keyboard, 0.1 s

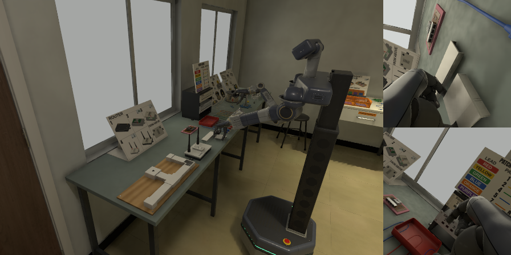R 369 553 1781, -53 85 -4, -85 -52 11, 38, tips 15 11 124, 15 83 125, 6 44 74, -10 41 66, -22 39 60. L 222 752 1482, -24 84 -49, 90 0 -44, 31, tips 15 -15 125, 15 -78 126, 6 -43 74, -10 -40 66, -21 -39 60. Base. Camera 1530, 1 41 91, 100 -3 0

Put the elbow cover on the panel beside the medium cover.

L> x16 thumb 1 -17 -4 index 2 17 -5 middle 0 0 -2 ring 0 0 -1 little 0 0 -2
